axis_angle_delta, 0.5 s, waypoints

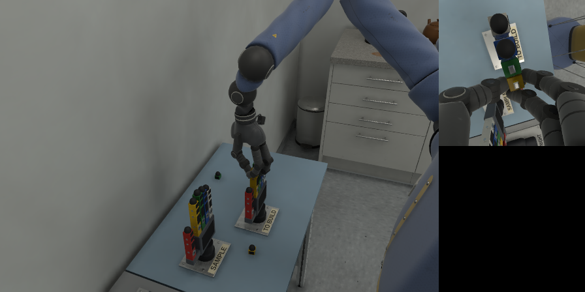R 593 -50 242, -10 -2 -99, -98 20 9, 3, tips 0 -14 174, 15 21 177, -15 2 174. Base. Camera 176 768 941, 45 -70 -55, -85 -52 -4

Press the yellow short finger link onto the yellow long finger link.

position: 0.0 0.0 0.3; rotation: 0.70 -0.27 -0.66 0.1; gripper: 0.0; thumb: 0.0 3.1 -1.8; index: 0.0 -3.2 -1.3; middle: 0.0 -1.9 -1.1
base: 0.0 0.0 0.0
